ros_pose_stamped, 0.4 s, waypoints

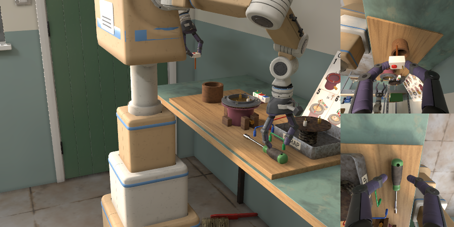R 282 -445 78, 0 0 -100, -100 1 0, 45, tips 0 -31 146, 0 30 147. L 331 270 218, 13 -46 -88, 97 26 0, 31, tips 0 24 146, 0 -23 146. Base. Camera -442 -1405 591, 34 88 -34, 93 -37 -1
right_pose: {position: {x: 0.2821, y: -0.4449, z: 0.0783}, orientation: {x: 0.703, y: -0.711, z: 0.001, w: 0.002}}
right_gripper: {position: 0.0450}
right_thumb: {thumb_x: 0.0000, thumb_y: -0.0313, thumb_z: 0.1465}
right_index: {index_x: 0.0000, index_y: 0.0303, index_z: 0.1469}
left_pose: {position: {x: 0.3311, y: 0.2696, z: 0.2182}, orientation: {x: 0.590, y: 0.769, z: -0.151, w: 0.197}}
left_gripper: {position: 0.0306}
left_thumb: {thumb_x: 0.0000, thumb_y: 0.0240, thumb_z: 0.1456}
left_index: {index_x: 0.0000, index_y: -0.0232, index_z: 0.1464}
base: {forward: 0.0000, left: 0.0000, turn_left: 0.000}

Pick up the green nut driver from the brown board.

right_pose: {position: {x: 0.2818, y: -0.4453, z: 0.0415}, orientation: {x: 0.703, y: -0.711, z: 0.001, w: -0.002}}
right_gripper: {position: 0.0453}
right_thumb: {thumb_x: 0.0000, thumb_y: -0.0312, thumb_z: 0.1465}
right_index: {index_x: 0.0000, index_y: 0.0307, index_z: 0.1469}
left_pose: {position: {x: 0.3312, y: 0.2695, z: 0.2182}, orientation: {x: 0.590, y: 0.769, z: -0.150, w: 0.197}}
left_gripper: {position: 0.0157}
left_thumb: {thumb_x: 0.0000, thumb_y: 0.0122, thumb_z: 0.1418}
left_index: {index_x: 0.0000, index_y: -0.0071, index_z: 0.1408}
base: {forward: 0.0000, left: 0.0001, turn_left: 0.000}
